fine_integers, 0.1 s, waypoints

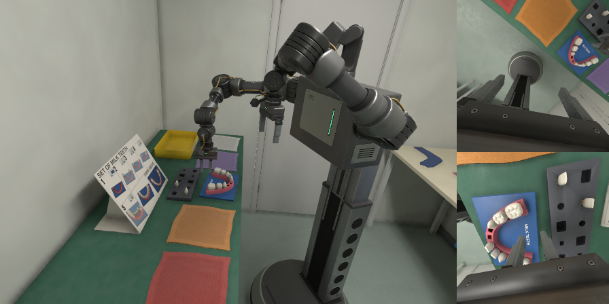R 479 -346 911, 0 0 -100, 94 -33 0, 31. L 313 -47 1213, 0 0 -100, 0 -100 0, 110. Base. Camera 804 818 1588, -32 -85 -43, -94 33 6
47883,-34578,91106,-25592,-18179,46,3135,31348,-4696,121250,-31408,-9,-1,11000,0,0,0

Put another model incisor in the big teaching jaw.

52032,-35092,90933,-25185,-18827,-38,3135,31324,-4678,121257,-31413,-14,4,11000,0,0,0
